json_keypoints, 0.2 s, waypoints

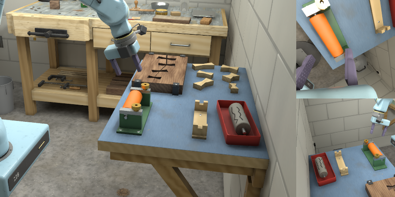R 501 190 185, 35 16 -92, 93 -20 32, 64. Camera 683 -867 571, -12 90 -42, 99 15 3
{"arm": {"points": [459.2, 171.1, 295.5, 462.3, 198.4, 171.5, 539.9, 182.0, 198.0]}}

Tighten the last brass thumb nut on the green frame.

{"arm": {"points": [419.3, 208.4, 301.5, 446.9, 240.8, 181.0, 520.7, 235.4, 228.5]}}
